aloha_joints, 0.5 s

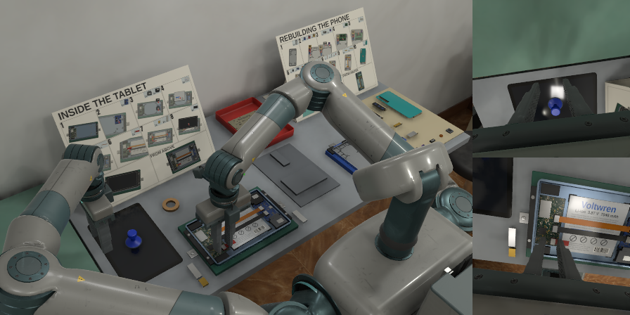R joints 108 0 -97 109 -75 77 -74, 420 120 38, 0 0 -100, 0 -100 0, 24. L joints 124 54 -123 103 -73 82 -48, 581 373 70, -1 1 -100, 100 0 -1, 50. Torso joints 500. Camera -208 574 1022, 59 -46 -66, -59 -81 3
[2.158, 0.941, -2.151, 1.794, -1.266, 1.423, -0.838, 0.39, 1.886, 0.000, -1.700, 1.906, -1.313, 1.352, -1.288, 0.19, 0.500]

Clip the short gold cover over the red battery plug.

[2.158, 0.939, -2.151, 1.793, -1.266, 1.423, -0.837, 0.39, 1.881, -0.218, -1.671, 1.770, -1.306, 1.351, -1.212, 0.19, 0.500]
